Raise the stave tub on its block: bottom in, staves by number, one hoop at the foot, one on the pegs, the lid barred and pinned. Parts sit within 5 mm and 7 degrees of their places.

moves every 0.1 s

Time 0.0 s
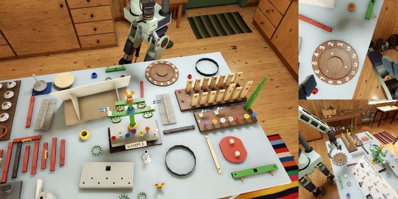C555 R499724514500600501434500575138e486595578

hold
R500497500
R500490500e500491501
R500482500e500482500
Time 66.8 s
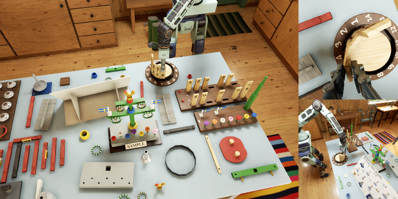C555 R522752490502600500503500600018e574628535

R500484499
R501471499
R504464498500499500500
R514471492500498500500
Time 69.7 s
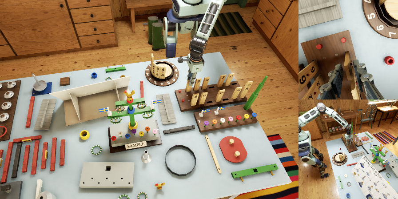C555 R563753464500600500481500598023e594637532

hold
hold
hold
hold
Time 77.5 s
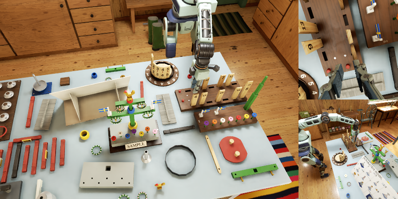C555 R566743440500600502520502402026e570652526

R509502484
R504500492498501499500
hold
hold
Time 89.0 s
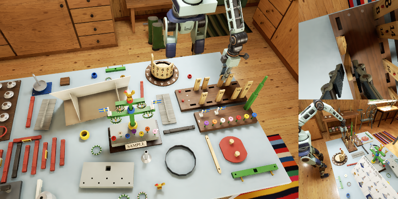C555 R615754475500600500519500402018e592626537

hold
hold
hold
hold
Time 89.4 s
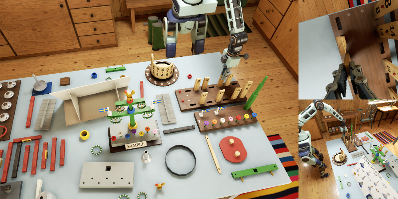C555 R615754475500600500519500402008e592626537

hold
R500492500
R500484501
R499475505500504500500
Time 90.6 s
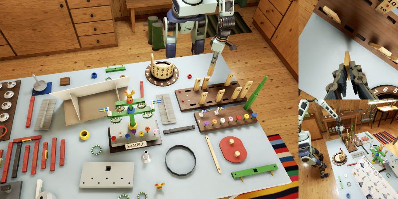C555 R597741492500600500445500416008e589608552

R457497509500533500500
R457497509500533500500
R457497508501533500500
R457498509501533500500
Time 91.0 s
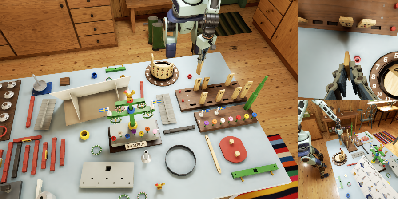C555 R578740495500600500411500454008e584605554

R456498509500533500500
R454499510500532501500
R451500510500532501500
R451503511500527500500
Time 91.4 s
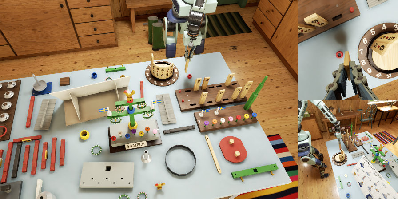C555 R558739500500600500400500502008e579604555

R452505512500522500500
R464505509500513501500
R479504505500506501500e495504496
R491502502500502501500
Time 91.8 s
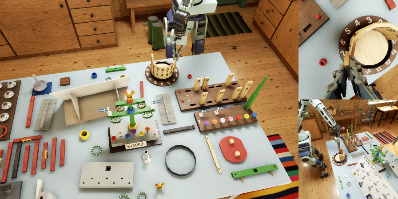C555 R542741503500600500403500525008e573605553

hold
hold
hold
R499504500
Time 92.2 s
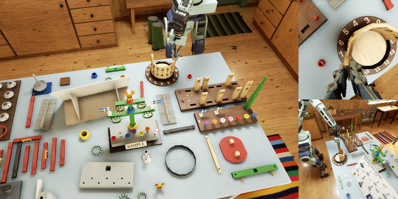C555 R542742503499600500403499525008e573605553

R497507500501500499500
R496509500
R497509500
R498509500500500499500
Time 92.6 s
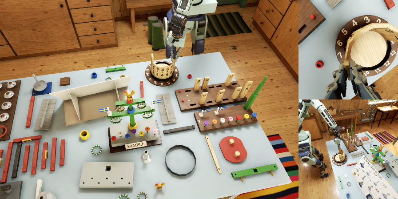C555 R540745504500600501403500525008e571608550

R500510500
R500512500
R500513500
R500512500
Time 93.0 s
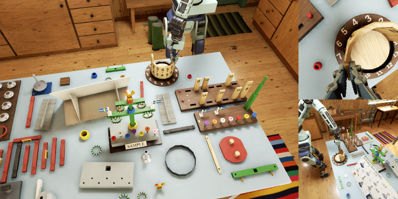C555 R540750504501600501403500525008e569611548

R500509499
hold
R500503500500500500510
R500503500500500500509
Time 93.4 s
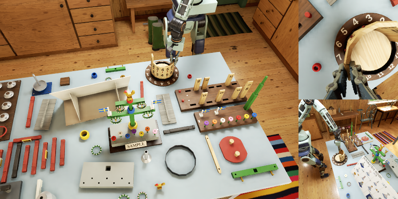C555 R540752504501600501403501525009e569612547

hold
hold
hold
hold
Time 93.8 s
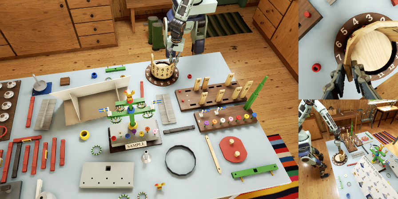C555 R540753504501600501403501525018e569612546

hold
hold
R500492500500500500508
R500482500
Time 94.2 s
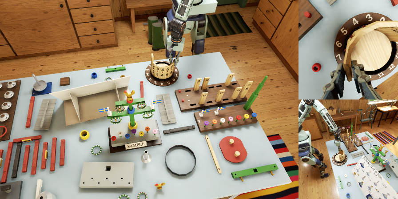C555 R540752503501600501403501525018e569611547

R501467500
R503456499500501500500
R512457494500504500500
R525466488500508500500
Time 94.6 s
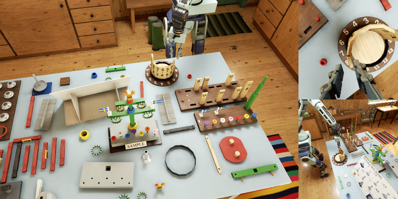C555 R542735502501600500404501528026e573603556

R540481480501512500500
R552493475501515500500
R557501473501517500500
R557502474500517500500
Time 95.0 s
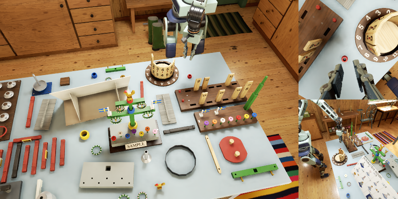C555 R563730493501600501412500548026e586604555

R557502473500517500500
R557501473499517500500e535517492
R557501473499517500500
R557501473499518499500
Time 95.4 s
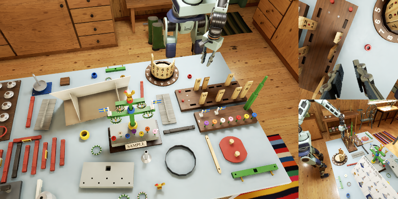C555 R588731481500600501427500568026e601611552

R556502473500518499500
R555502473500517500500
R557501473499517500500
R557501473499517499500
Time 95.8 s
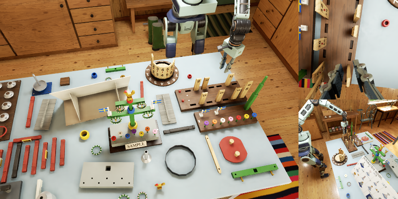C555 R613731469500600501448499585026e613623548

R555501474499517499500
R555502473499517499500
R551501475499516500500
R546501477499514499500
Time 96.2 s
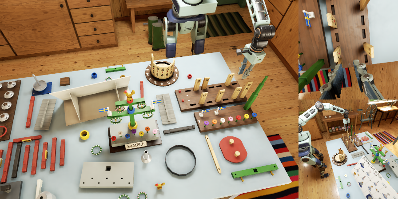C555 R637732458500600501471499596026e619641541

R532501483499510499500
R518501490499506500500
R507500495499503500500
hold
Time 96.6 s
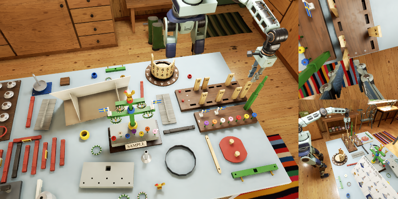C555 R647732453499600500481499598026e619655536

R500499498
R500499499500500499500
hold
hold
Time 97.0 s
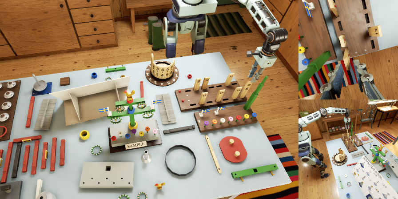C555 R647732453500600500481500598026e618655536

R500505499
R500511498
R499517497
R499521498
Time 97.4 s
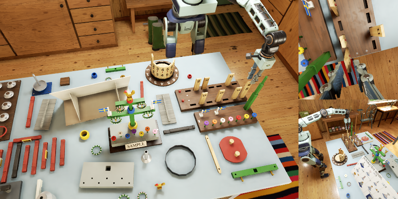C555 R646736452500600500481500598026e618658535

R500519499
R500514500
R500506499499500500500
hold
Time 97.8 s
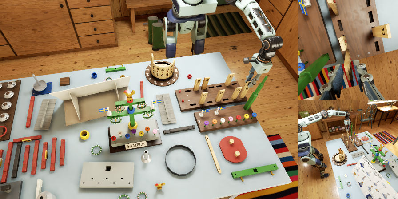C555 R646743452500600500481500598026e618660535

hold
hold
R500500500500500500474
hold
hold
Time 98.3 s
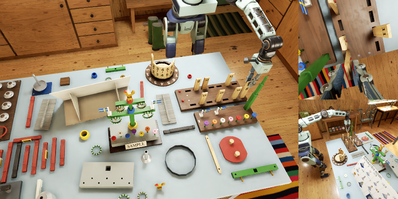C555 R646743452500600500481500598020e618660535

hold
hold
hold
hold
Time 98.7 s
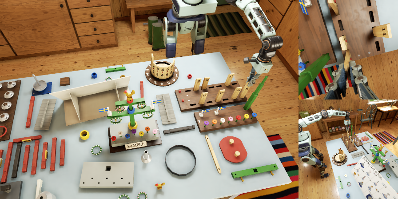C555 R646743452500600500481500598009e618660535

hold
hold
hold
R500492500
R500482500
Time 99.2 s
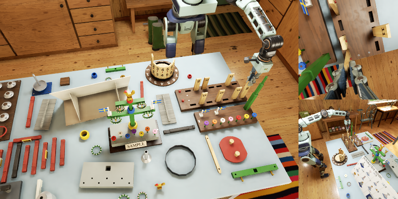C555 R646740452500600500481500598009e618659535

R500466501
R499454501
R496443503500502500500
R490442507501505500500
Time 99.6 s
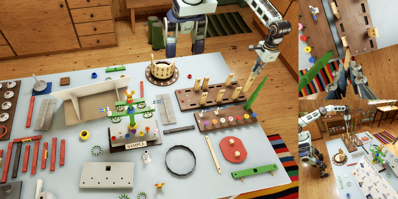C555 R645719453501600499483501599009e617650536

R482452513501509500500
R473465519500513501500e507448527
R465479524500516501500e507449532
R457491530500520501500
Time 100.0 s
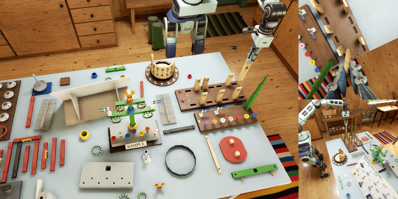C555 R632706462501600499504501600009e618629547

R451504534501523501500
R450512535501524500500
R449515535501524500500
R449516535501524501500
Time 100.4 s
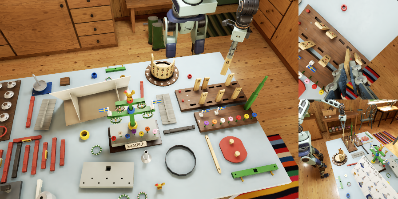C555 R610710477501600499540501592009e616613559

R449516535501524501500
R450516535501524501500
R449515535501524501500e494490509
R450515534501524500500
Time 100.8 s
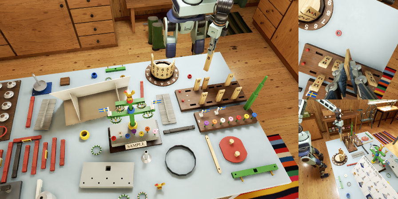C555 R588717492501600499570500571009e612605565

R451516534501524500500
R449515535501525501500
R448515534501524501500
R448515531501523500500
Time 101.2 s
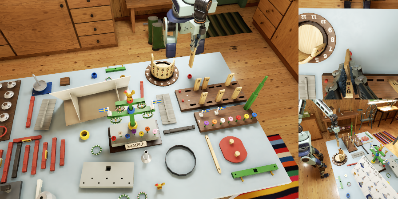C555 R565724507500600500591500541009e607602566

R448515525501520500500
R448514515501516501500
R456512506501511501500
R469509500501505500500
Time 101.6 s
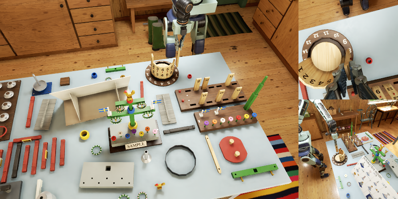C555 R545730513501600501598499520009e598605558

R483504499500502500500
hold
R499500499
hold
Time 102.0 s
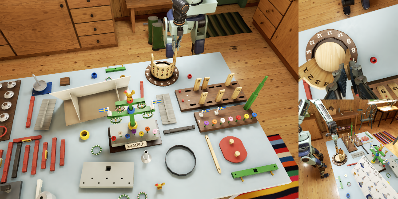C555 R542731512501600501598499519009e595606555

hold
R499502499500500501500
R497505498
R496508497
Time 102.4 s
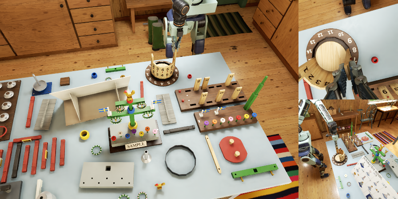C555 R541732512500600501598500519009e596607554

R496510498499500501500
R498510499
R500509500
R500511500
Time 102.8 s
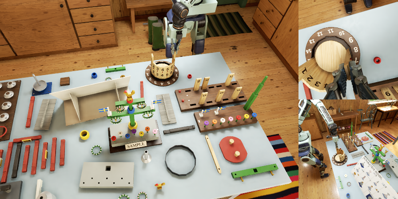C555 R540737511499600500598501519009e595609552

R500513500
R500512500
R500509500
R500505500
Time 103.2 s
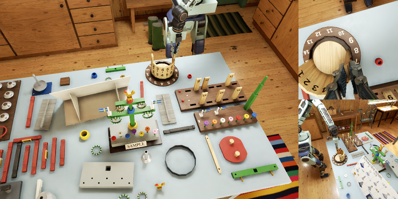C555 R540741511499600500598501519009e594612549

R500503500500500500510
R500503500500500500509
hold
hold
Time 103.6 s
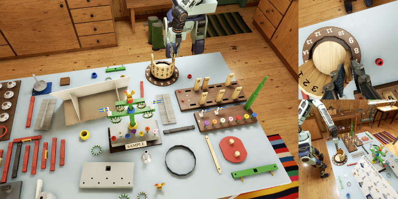C555 R540742511499600500598501519018e594612549

hold
hold
hold
R500493500500500500508
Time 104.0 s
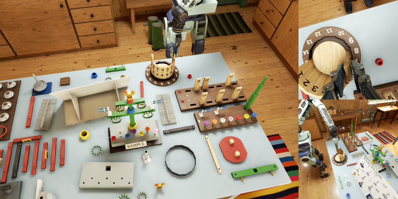C555 R540741511499600500598501519018e594612549

R500485499
R501474498500498500500
R503466496500496500500
R509471489501489500500
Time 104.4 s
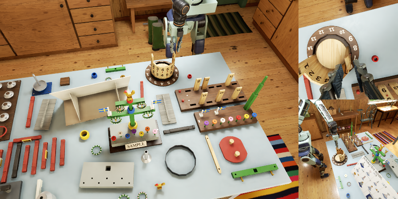C555 R541729510499600499597501524026e595607555

R515482481501481500500
R520497475500475500500e506504497
R522507473500473500500e505509491
R523512472500471500500
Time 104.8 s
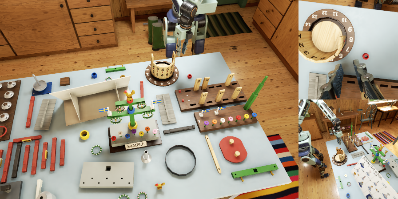C555 R550729499499600500581501558026e598608554

R522513472500472500500
R522513472500472500500
R523513472500472499500
R522512472499472499500
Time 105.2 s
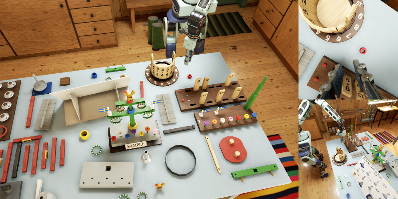C555 R560734487499600500549500587026e598613549

R522512472499472499500
R523512472499472500500
R522512472499472500500
R522512473499472500500
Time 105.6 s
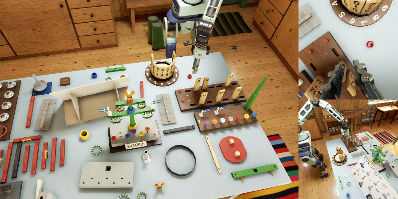C555 R570740474499600500508500600026e597620543

R521512474500474499500
R516510480500480500500
R510507487500487500500
R505502494500494500500
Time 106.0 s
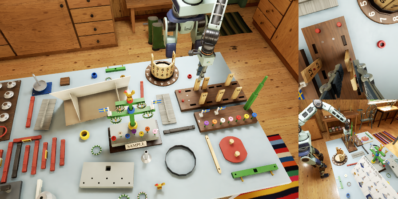C555 R576744467499600501481499598026e597627538

R501500498
hold
hold
R500505501
R500510501499500499500
